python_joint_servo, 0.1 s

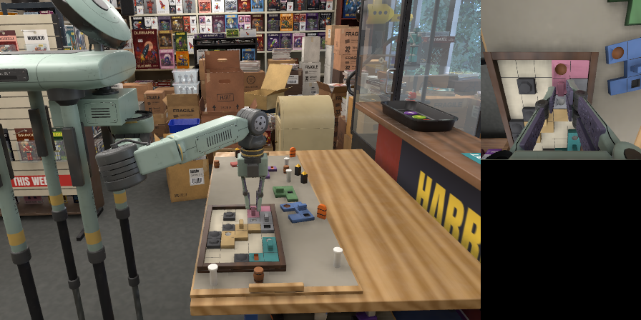R joints 84 99 -77 120 -76 97 -52, 601 -163 66, 0 0 -100, 100 -1 0, 18. Torso joints 618. Base. Camera 565 -1132 550, 0 94 -34, 100 -1 -2
arm.servo_j([1.473, 1.721, -1.338, 2.086, -1.329, 1.695, -0.912])
arm.gripper.move(0.018)
torso.move(0.618)
base.move(0.000, 0.000, 0.000)

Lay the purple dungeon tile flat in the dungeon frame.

arm.servo_j([1.449, 1.743, -1.311, 2.080, -1.296, 1.707, -0.885])
arm.gripper.move(0.024)
